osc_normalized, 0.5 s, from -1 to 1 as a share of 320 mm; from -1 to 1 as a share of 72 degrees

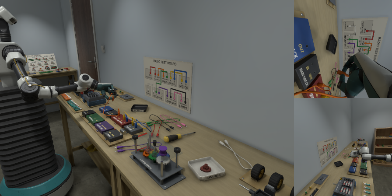R 496 -616 132, 23 -73 -65, 97 24 8, 0, tips 18 35 106, 18 56 108, 7 45 63, -10 44 56, -22 42 50. Base. Camera -60 -1749 533, 56 77 -31, 80 -60 -3

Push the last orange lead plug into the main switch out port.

[-0.018, -0.034, -0.160, 0.001, 0.009, 0.012, 1.00, 0.000, 0.000, 0.000, 0.000, 0.000, 0.000, 0.000, 0.000, 0.000, 0.000, 0.000, 0.000, 0.000, 0.000, 0.000, 0.000, 0.000, 0.000]
